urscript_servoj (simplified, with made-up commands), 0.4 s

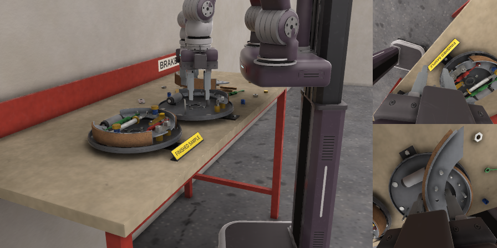R joints -31 12 36 105 -1 27 70, 341 -18 964, 0 -1 -100, -62 -79 0, 45. L joints 40 14 12 125 1 29 56, 292 384 1013, 1 0 -100, 99 13 1, 32. Torso joints 752. Base. Camera 256 1376 1269, 7 -94 -32, -100 -6 -2
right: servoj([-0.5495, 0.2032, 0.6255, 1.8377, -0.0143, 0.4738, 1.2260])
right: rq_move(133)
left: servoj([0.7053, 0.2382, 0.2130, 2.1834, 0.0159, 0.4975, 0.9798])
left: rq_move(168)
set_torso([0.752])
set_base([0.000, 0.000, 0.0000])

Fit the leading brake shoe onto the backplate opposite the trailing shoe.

right: servoj([-0.7664, 0.4097, 0.5204, 1.5756, 0.0056, 0.6347, 1.1949])
right: rq_move(158)
left: servoj([0.7056, 0.2381, 0.2133, 2.1841, 0.0172, 0.4974, 0.9783])
set_base([0.000, 0.000, 0.0004])
